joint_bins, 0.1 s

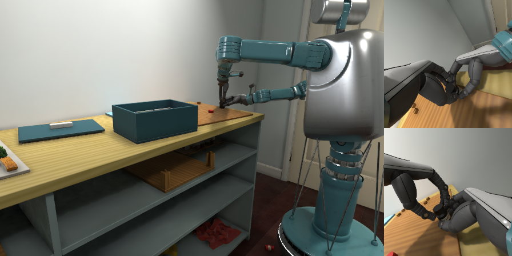R joints 66 -5 -84 74 -16 -45 153, 580 224 830, 28 89 -37, 95 -30 0, 25, tips 16 27 124, 24 67 125, 6 67 125. L joints 110 56 -106 103 80 -43 18, 581 230 861, 0 1 -100, -83 55 1, 29, tips 16 -26 124, 24 -70 125, 6 -70 125. Torso joints 199. Base. Camera -435 1174 1068, 78 -56 -27, -58 -81 2

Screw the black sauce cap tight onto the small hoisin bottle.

128 128 128 128 128 128 128 25 128 132 126 128 126 127 128 126 127 128 128 128 129 125 128 134 82 128 131 128 128 128 128 128 128 128 128 128 128 128
